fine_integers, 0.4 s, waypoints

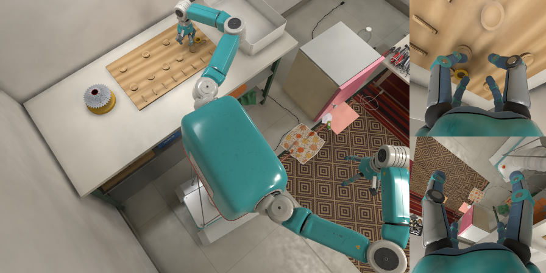R 376 -304 282, 0 0 -100, 0 100 0, 126, tips 0 -73 123, 72 0 123, 0 72 123, -72 0 123. L 182 717 80, 0 0 -100, -100 -7 0, 52, tips 0 33 124, 32 0 123, 0 -33 123, -32 0 123. Base. Camera -237 -268 1332, 17 33 -93, 87 -49 -1
37596,-30440,28235,-40,-31413,-24,12610,0,-7258,12321,7239,0,12327,0,7240,12327,-7241,0,12327,18206,71731,8010,22952,-21396,15,5212,0,3294,12360,3244,0,12315,0,-3258,12318,-3232,0,12331,0,0,0

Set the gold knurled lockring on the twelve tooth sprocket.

37566,-30444,28232,-39,-31407,-24,12610,0,-7253,12323,7235,0,12329,0,7235,12329,-7235,0,12329,24575,72562,6394,22694,-21687,62,5202,0,3319,12365,3236,0,12329,0,-3227,12363,-3266,0,12338,0,1,-1
